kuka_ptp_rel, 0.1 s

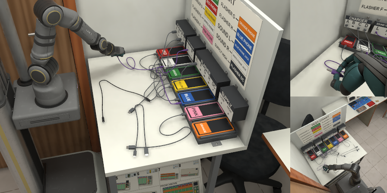R joints 24 11 50 137 -28 -9 62, 402 233 875, -6 55 -83, 100 3 -6, 0, tips 15 30 90, 16 46 91, 5 37 55. Torso joints 487. Base. Camera 254 -1139 1760, 16 74 -65, 97 -22 -1

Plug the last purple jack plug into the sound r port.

PTP_REL {A1 -8.12, A2 -1.00, A3 -8.65, A4 -1.06, A5 8.45, A6 1.32, A7 -4.74}
